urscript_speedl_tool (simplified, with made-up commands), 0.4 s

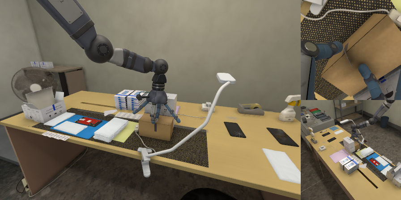R 22 338 624, -9 99 -8, 31 10 95, 43, tips 0 -28 147, 112 0 132, 0 31 145, -114 0 129. Base. Camera 445, 0 36 93, 100 0 0

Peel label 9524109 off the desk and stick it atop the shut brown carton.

speedl(in_tool([0.000, -0.010, -0.001, 0.00, 0.00, 0.00]), a=5)
rq_move(144)
set_thumb([0.000, -0.007, 0.000])
set_index([0.000, 0.000, 0.000])
set_middle([0.002, 0.008, 0.000])
set_ring([0.000, 0.000, 0.000])
set_base([0.000, 0.000, 0.000])
